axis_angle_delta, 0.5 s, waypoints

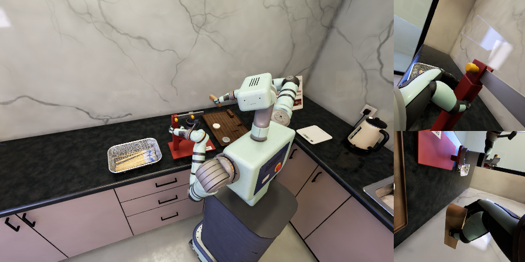R 551 -334 228, 81 -15 -57, 18 98 0, 17, tips 13 25 104, 19 55 105, 3 55 105. L 515 68 213, 90 -36 -26, -37 -93 -1, 29, tips 13 -19 104, 17 -61 105, 2 -61 105. Base. Camera -205 583 918, 55 -53 -64, -67 -74 5

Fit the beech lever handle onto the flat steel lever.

right position: -7.4 5.4 3.2; rotation: 0.01 0.01 1.00 34.9; gripper: 0.3; thumb: 0.2 2.4 -0.9; index: -0.2 -1.6 -0.6; middle: 0.1 -0.9 -0.4
left position: -0.1 -0.1 0.0; rotation: -0.81 0.44 -0.38 0.2; gripper: 1.4; thumb: 0.2 -2.5 -0.8; index: 0.0 1.9 -0.5; middle: 0.1 1.1 -0.4
base: 0.0 0.0 0.0
